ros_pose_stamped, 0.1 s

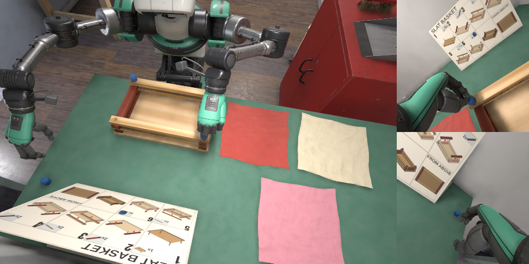R 783 -319 897, -2 -1 -100, 99 -15 -2, 45, tips 15 17 124, 24 77 126, 6 77 125, -10 40 66, -21 39 59. L 687 189 936, 1 0 -100, -100 9 -1, 0, tips 15 -42 124, 24 -51 125, 6 -50 125, -10 -40 63, -21 -40 57. Base. Camera 1012 198 1511, -48 -4 -88, -10 99 1
right_pose: {position: {x: 0.7825, y: -0.3192, z: 0.8970}, orientation: {x: -0.757, y: -0.653, z: 0.009, w: 0.002}}
right_gripper: {position: 0.0453}
right_thumb: {thumb_x: 0.0149, thumb_y: 0.0167, thumb_z: 0.1241}
right_index: {index_x: 0.0239, index_y: 0.0766, index_z: 0.1256}
right_middle: {middle_x: 0.0065, middle_y: 0.0775, middle_z: 0.1250}
right_ring: {ring_x: -0.0096, ring_y: 0.0397, ring_z: 0.0660}
right_little: {little_x: -0.0210, little_y: 0.0390, little_z: 0.0594}
left_pose: {position: {x: 0.6867, y: 0.1895, z: 0.9361}, orientation: {x: -0.675, y: 0.738, z: -0.002, w: 0.003}}
left_gripper: {position: 0.0000}
left_thumb: {thumb_x: 0.0148, thumb_y: -0.0420, thumb_z: 0.1240}
left_index: {index_x: 0.0239, index_y: -0.0506, index_z: 0.1249}
left_middle: {middle_x: 0.0061, middle_y: -0.0502, middle_z: 0.1250}
left_ring: {ring_x: -0.0097, ring_y: -0.0402, ring_z: 0.0631}
left_little: {little_x: -0.0211, little_y: -0.0397, little_z: 0.0567}
base: {forward: 0.0000, left: 0.0000, turn_left: 0.000}

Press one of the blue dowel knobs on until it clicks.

right_pose: {position: {x: 0.7826, y: -0.3192, z: 0.8969}, orientation: {x: -0.757, y: -0.654, z: 0.010, w: 0.003}}
right_thumb: {thumb_x: 0.0150, thumb_y: 0.0173, thumb_z: 0.1241}
right_middle: {middle_x: 0.0065, middle_y: 0.0776, middle_z: 0.1250}
right_ring: {ring_x: -0.0096, ring_y: 0.0398, ring_z: 0.0655}
right_little: {little_x: -0.0214, little_y: 0.0397, little_z: 0.0591}
left_pose: {position: {x: 0.6869, y: 0.1899, z: 0.9330}, orientation: {x: -0.674, y: 0.738, z: -0.002, w: 0.003}}
left_thumb: {thumb_x: 0.0149, thumb_y: -0.0459, thumb_z: 0.1231}
left_index: {index_x: 0.0233, index_y: -0.0483, index_z: 0.1248}
left_middle: {middle_x: 0.0060, middle_y: -0.0483, middle_z: 0.1241}
left_ring: {ring_x: -0.0098, ring_y: -0.0404, ring_z: 0.0609}
left_little: {little_x: -0.0211, little_y: -0.0396, little_z: 0.0553}
base: {forward: 0.0000, left: -0.0001, turn_left: 0.000}
